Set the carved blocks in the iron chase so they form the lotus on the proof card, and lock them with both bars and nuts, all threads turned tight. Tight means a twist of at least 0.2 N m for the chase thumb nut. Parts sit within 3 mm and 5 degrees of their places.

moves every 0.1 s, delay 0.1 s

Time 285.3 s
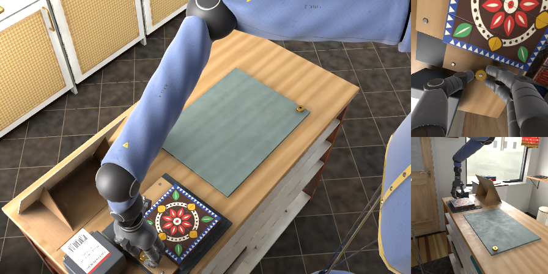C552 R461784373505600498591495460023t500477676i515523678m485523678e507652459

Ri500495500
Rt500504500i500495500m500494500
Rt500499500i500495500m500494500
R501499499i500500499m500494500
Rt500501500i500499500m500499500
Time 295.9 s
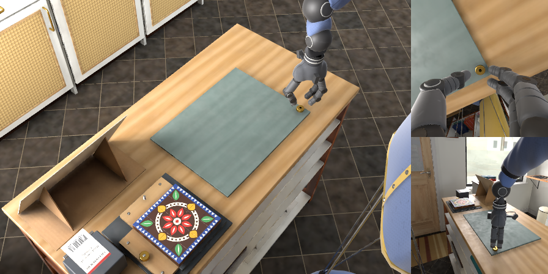C552 R586779510500600500596500528036t500470677i515528678m485528678e664642566

R500506498
R499513497
R500515497
R500513498
R501512498
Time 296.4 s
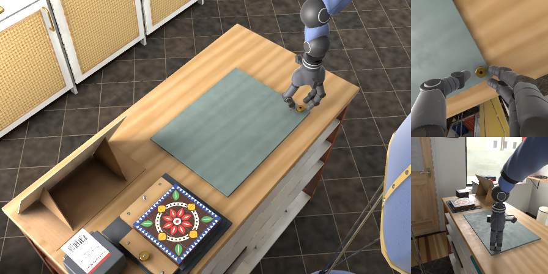C552 R586785509500600500596500528036t500470677i515528678m485528678e661644566

R500509498
R501505499
hold
hold
Rt500505500i500495500m500496500
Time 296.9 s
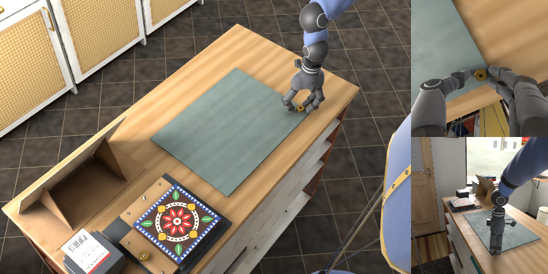C552 R586788510500600500596500528036t500470677i515528678m485528678e659645566

Rt500512500i500487500m500488500
Rt500512500m500488500
Rt500502499i500497499m500499499
Rt500500498i500496497m500502499
Rt500500498m500502499
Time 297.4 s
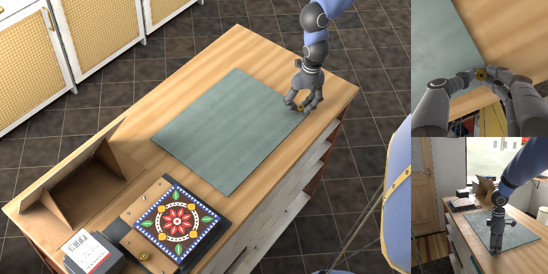C552 R587788510500600500596500528019t500480677i515523680m485519678e659645566

Rt500502498i500495497m500499499
Rt500503499i500494498m500498499
Ri500493498m500498499
Rt500503499i500493498m500498499
Rt500503499m500498499
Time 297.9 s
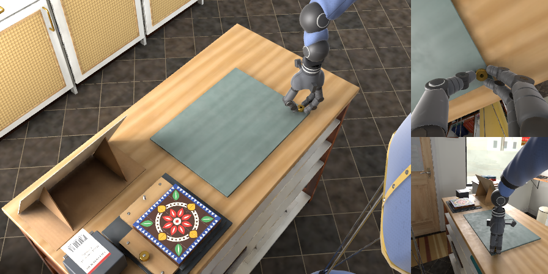C552 R586788510500600500596500528018t500482674i515524678m485520677e659645566

R500499499t500502499
Rt500498500i500497498m500501500
Rt500491502i500502500m500506502
Rt500489503i500506501m500509502
Rt500491502
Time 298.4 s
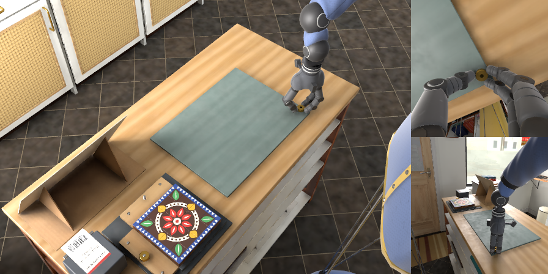C552 R586789510500600500596500528024t500477675i515524678m485523677e659645566

Ri500504500m500506501
Rt500497501
Rt500498500m500504501
R501496499t500499500
R501488499
R501480499m500501500
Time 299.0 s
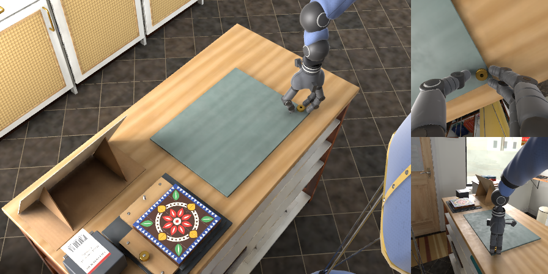C552 R586787510500600500596500528037t500470677i515529678m485530678e660645566

R501476500m500499500
R501479500
R500488499
hold
hold
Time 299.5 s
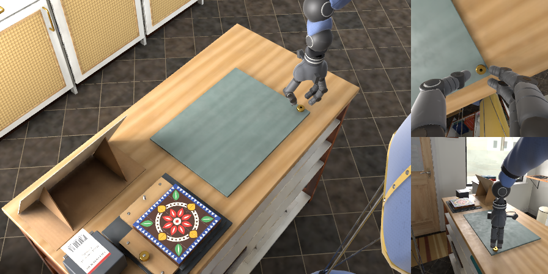C552 R587779510499600500596501528037t500470677i515529678m485529678e665643566

R501499499
hold
hold
R502498498
hold
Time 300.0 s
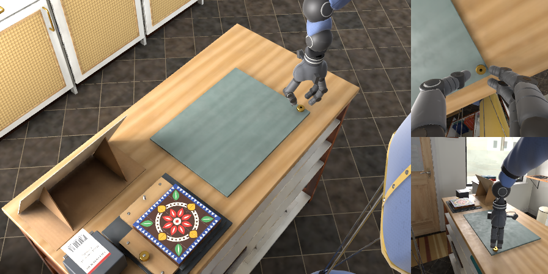C552 R587779510500600500596500528037t500470677i515529678m485529678e665643566

hold
R501499499500494500500
R501499499500486500500
R501498498501477500500
R501498498501470500500
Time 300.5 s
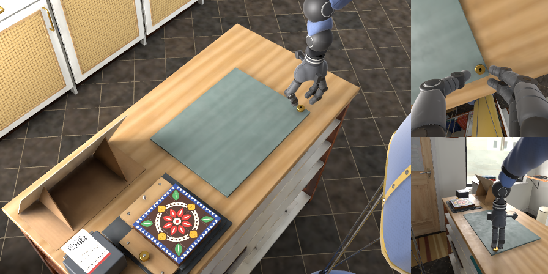C552 R587779510500600500591500541037t500470677i515529678m485529678e665643565

R501499498500465500500
R501499498500464500500
R502498498500464500500
R502499497500467500500
R502499498500475500500
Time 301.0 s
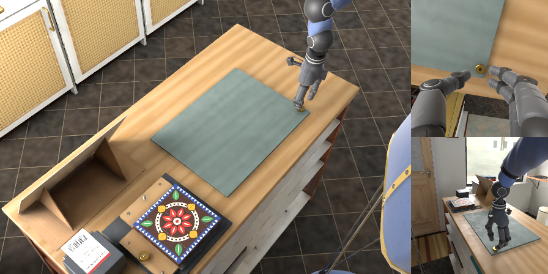C552 R588779510500600500548500588037t500470677i515529678m485529678e666643565

R501498498501484500500e500496501
R500498499501491500500
R499498499500496500500
hold
R501499498500500500500
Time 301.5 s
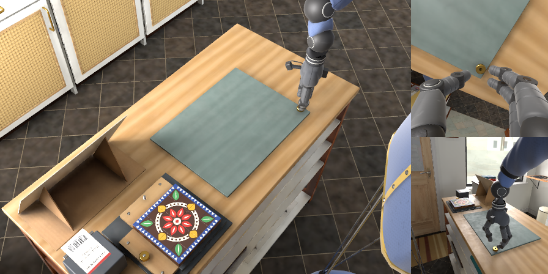C552 R588779510500600500527500596037t500470677i515529678m485529678e665642566

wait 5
R500499499
hold
hold
hold
R500505499
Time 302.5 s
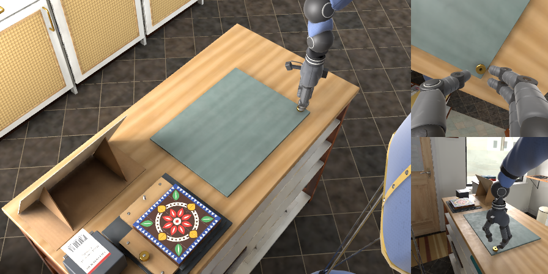C552 R588779509500600500527500596037t500470677i515529678m485529678e665642566

R499513500
R500515500
R500514499
R501512499
R501509499
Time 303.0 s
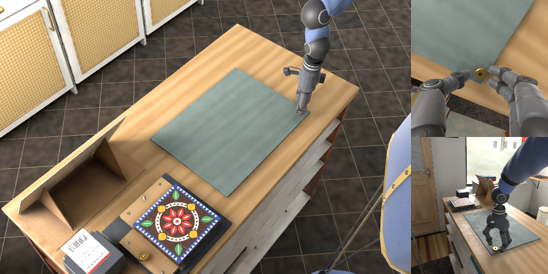C552 R587786510500600500527500596037t500470677i515529678m485529678e661644566

R501504499
hold
hold
Rt500504500i500496500m500495500
Rt500512500i500488500m500487500
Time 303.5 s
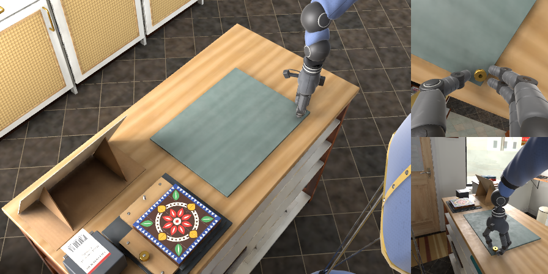C552 R587788510500600500527500596036t500470677i515529678m485529678e660645566

Rt500512500m500487499
Rt500503499i500498499m500497499
Rt500511495i500492497m500490496
Rt500521490i500484494m500482493
Rt500528486i500478491m500477490
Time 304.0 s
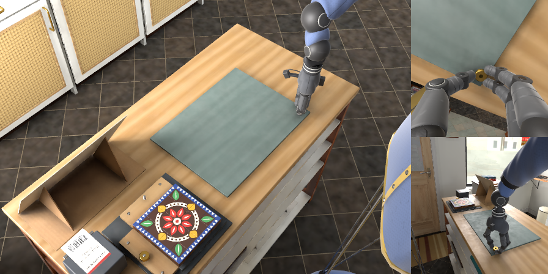C552 R587788510500600500527500596014t500482675i515518677m485517677e660645566

Rt500524489i500481492m500481492
Rt500518492i500485494m500485494
Rt500516493i500486495m500486495
hold
R500497499
R500490499
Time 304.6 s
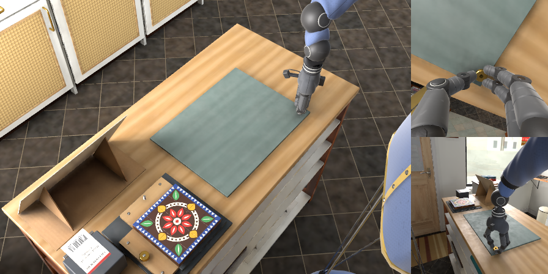C552 R587788510500600500527500596012t500483675i515518677m485517677e660645566

R500481498
R501470498
R499463498t500518492i500484494m500484494
R493466494500498500500
R485476488500497499500t500521491i500482493m500482493
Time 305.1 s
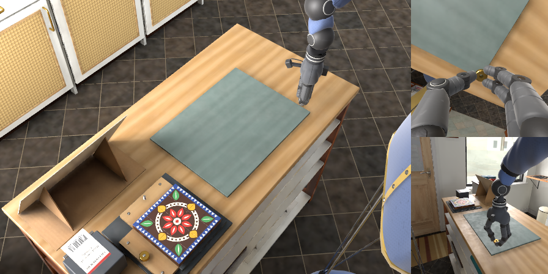C552 R587775510499600500527500596012t500483675i515517677m485517677e666642565

R474487480500495499500t500524488i500480491m500480491
R465495474501493499500t500525488i500479491m500479491
R458498469501491500500t500520491i500483493m500483493e432501503
R453498465500490500500t500516493i500486494m500486494e427500499
R452498464500490500500e428502495
